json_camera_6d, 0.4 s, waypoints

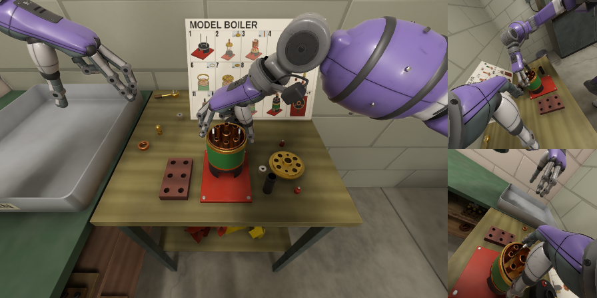R 7 -32 415, -2 68 74, -96 -20 17, 96, tips 15 -8 124, 23 104 125, 6 103 125, -11 43 56. L -224 -93 324, 0 67 75, -97 19 -17, 96, tips 15 10 124, 24 -102 126, 6 -104 126, -10 -40 66. Base. Head 0 48. Camera 412, 0 -67 -74
{"right": {"position": [0.007, -0.032, 0.415], "rotation": [-0.264, 0.707, -0.657, -0.964, -0.204, 0.168], "gripper": 0.096, "thumb": [0.015, -0.008, 0.124], "index": [0.023, 0.104, 0.125], "middle": [0.006, 0.103, 0.125], "ring": [-0.011, 0.043, 0.056]}, "left": {"position": [-0.224, -0.093, 0.324], "rotation": [0.259, 0.720, -0.644, -0.966, 0.192, -0.173], "gripper": 0.096, "thumb": [0.015, 0.010, 0.124], "index": [0.024, -0.102, 0.126], "middle": [0.006, -0.104, 0.126], "ring": [-0.010, -0.040, 0.066]}, "base": [0.000, 0.000, 0.000], "head": [-0.001, 0.838]}

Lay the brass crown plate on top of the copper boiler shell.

{"right": {"position": [0.007, -0.057, 0.387], "rotation": [-0.264, 0.707, -0.656, -0.964, -0.204, 0.168], "gripper": 0.096, "thumb": [0.015, -0.010, 0.124], "index": [0.024, 0.103, 0.125], "middle": [0.006, 0.103, 0.125], "ring": [-0.010, 0.040, 0.065]}, "left": {"position": [-0.224, -0.093, 0.324], "rotation": [0.259, 0.720, -0.644, -0.966, 0.192, -0.173], "gripper": 0.096, "thumb": [0.015, 0.010, 0.124], "index": [0.024, -0.103, 0.126], "middle": [0.006, -0.104, 0.126], "ring": [-0.010, -0.040, 0.065]}, "base": [0.000, 0.000, 0.000], "head": [-0.002, 0.837]}
